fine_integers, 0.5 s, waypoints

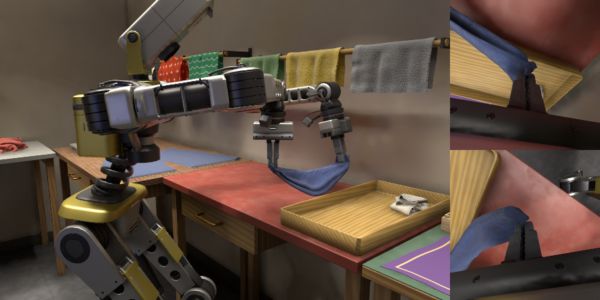R 395 77 899, 0 0 -100, -100 0 0, 3. L 602 177 898, 22 -15 -96, 60 80 1, 3. Base. Camera 429 -950 1130, -16 97 -18, 99 16 -2
39469,7685,89880,22231,-22167,-48,349,60227,17702,89775,9048,27304,-1129,347,0,0,0

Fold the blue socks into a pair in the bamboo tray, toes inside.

43713,2411,89999,23387,-20898,5,150,63228,14518,89871,7379,26977,-1156,177,12,-1,0
